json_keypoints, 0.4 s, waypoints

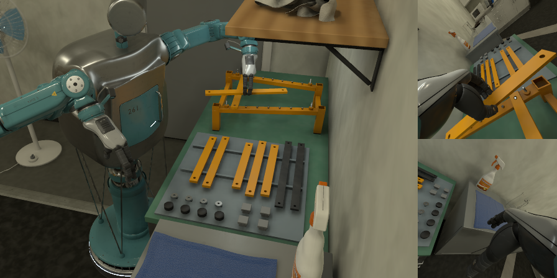R 401 -340 263, 0 0 -100, 98 -21 0, 96, tips 15 -12 123, 21 106 124, 4 106 125. L 392 346 187, 0 0 -100, -61 79 0, 23, tips 15 -28 124, 23 -66 125, 7 -67 125. Base. Camera 1017 -815 852, -47 68 -57, 82 57 -1
{"right": {"points": [400.7, -340.2, 382.8, 344.1, -327.9, 262.8, 457.6, -352.0, 262.9], "thumb": [15.0, -12.0, 123.1], "index": [21.2, 105.7, 124.2], "middle": [4.1, 106.3, 125.3]}, "left": {"points": [392.4, 346.0, 307.3, 378.9, 363.0, 187.3, 405.5, 328.7, 187.3], "thumb": [15.3, -28.2, 124.0], "index": [23.5, -66.4, 125.2], "middle": [6.7, -66.7, 124.9]}, "base": [0.0, 0.0, 0.000]}

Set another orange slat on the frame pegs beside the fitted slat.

{"right": {"points": [400.4, -340.1, 382.7, 343.9, -327.9, 262.6, 457.3, -351.9, 262.8], "index": [21.2, 105.6, 124.3]}, "left": {"points": [390.7, 408.5, 308.8, 378.3, 414.9, 188.8, 403.7, 402.4, 188.8], "thumb": [18.3, -51.2, 117.0], "index": [21.8, -53.8, 121.4], "middle": [6.1, -56.2, 121.0]}, "base": [0.0, -0.1, 0.000]}
